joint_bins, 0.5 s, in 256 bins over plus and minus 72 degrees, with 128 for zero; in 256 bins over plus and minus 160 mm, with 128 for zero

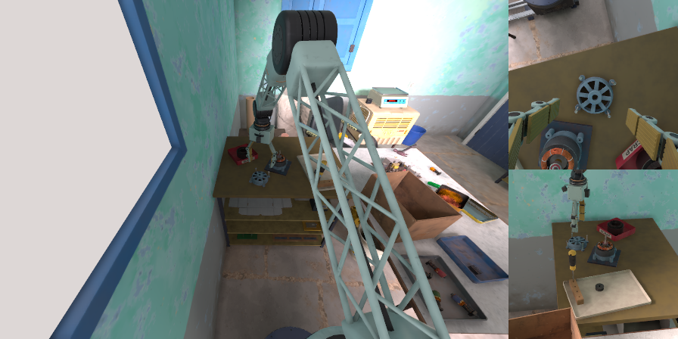R joints -12 53 82 -1 45 34, 927 179 148, 1 -1 -100, 38 92 0, 131. Torso joints 199. Base. Camera 64 211 837, 75 1 -66, 1 -100 0

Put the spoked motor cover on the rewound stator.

127 133 131 128 120 130 190 128 128 128 128
